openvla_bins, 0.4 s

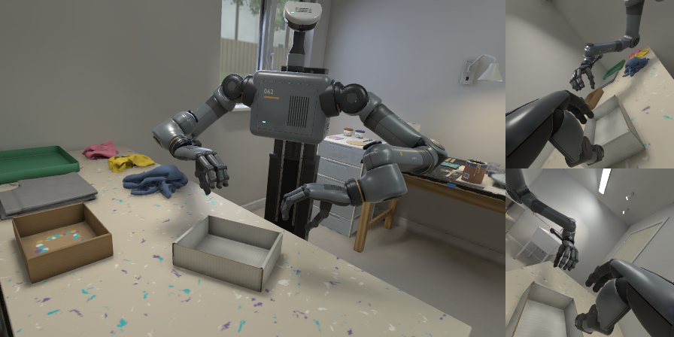R -102 45 782, 35 93 -11, 64 -33 -69, 52, tips 17 13 124, 27 81 125, 6 81 125, -16 81 121. L 114 124 741, -53 79 32, 83 56 1, 50, tips 16 -14 123, 27 -80 124, 6 -80 124, -16 -80 121. Base. Camera 482, 7 -95 -31

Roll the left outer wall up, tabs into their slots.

128 128 128 128 128 128 138 128 128 128 128 128 128 128 128 128 128 128 128 150 112 123 136 99 155 165 128 133 128 128 125 128 128 125 128 128 125 128 128 128 128
